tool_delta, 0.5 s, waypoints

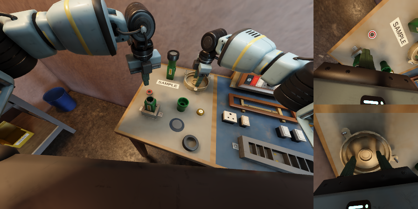R 223 405 444, -1 100 1, -10 0 -99, 60. L -45 312 330, 0 100 1, 94 0 34, 0. Base. Camera 1250, 0 82 57, 100 0 0

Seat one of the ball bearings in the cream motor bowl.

R501500507 L521503506500500489542 B500500500
